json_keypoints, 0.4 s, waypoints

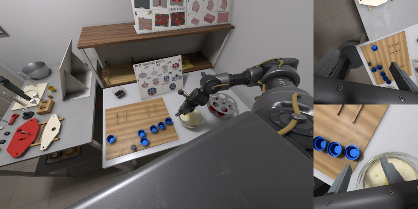R 398 -338 898, 31 19 -93, 52 -86 0, 63. L 460 301 1242, 0 0 -100, 72 -69 0, 110. Base. Head -26 54. Camera 116 -32 1511, 53 -25 -81, -43 -90 0
{"right": {"points": [361.7, -359.8, 1010.4, 376.9, -301.9, 898.3, 419.9, -373.1, 898.3]}, "left": {"points": [459.7, 300.4, 1362.1, 507.0, 255.3, 1242.3, 413.5, 345.7, 1242.0]}, "base": [0.0, 0.0, 0.000], "head": [-0.449, 0.948]}

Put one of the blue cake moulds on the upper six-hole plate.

{"right": {"points": [373.7, -300.9, 950.5, 382.1, -242.2, 838.1, 432.8, -308.1, 838.3]}, "left": {"points": [459.7, 300.4, 1362.1, 506.9, 255.3, 1242.2, 413.4, 345.6, 1241.9]}, "base": [-0.1, -0.1, 0.000]}
